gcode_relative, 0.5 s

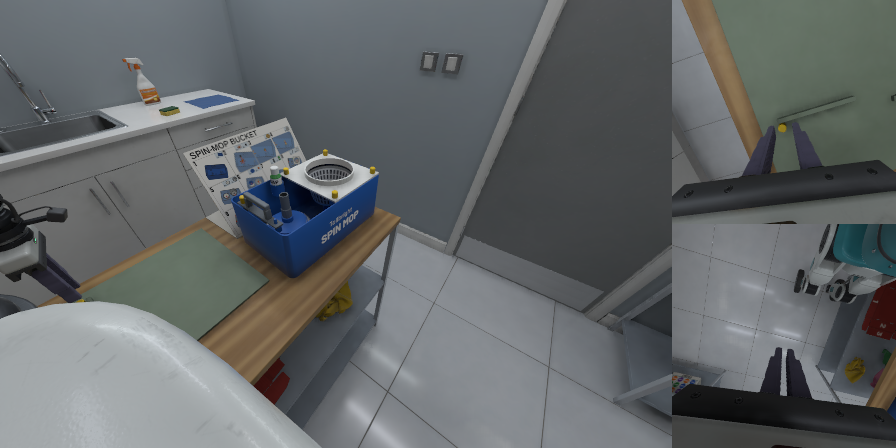R 361 -279 310, 0 2 -100, -6 100 2, 9. L 65 762 70, 0 0 -100, -22 -98 0, 32. Base. Head 34 40. Camera 140 48 568, 63 43 -64, 56 -83 0

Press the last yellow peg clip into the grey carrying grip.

T1 G91 G1 X0.0 Y0.0 Z0.0 A0.0 B0.0 C0.0 S9.3
T2 G91 G1 X-11.7 Y5.4 Z-13.1 A0.2 B0.1 C-2.5 S31.6
